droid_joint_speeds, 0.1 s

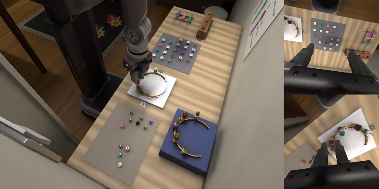R joints 0 14 85 72 0 8 24, 326 -188 863, 0 0 -100, 40 92 0, 24. L joints -10 23 4 133 1 20 9, 345 137 1062, 0 0 -100, 0 100 0, 94. Torso joints 833. Base. Camera 518 -566 1398, -22 49 -84, 90 44 3

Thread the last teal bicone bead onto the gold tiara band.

[0.22, -0.07, -0.08, 0.05, 0.01, 0.10, 0.15, 0.74, 0.00, 0.01, 0.00, -0.02, 0.00, 0.01, 0.01, 0.00, -0.001, 0.000, 0.000, 0.00]
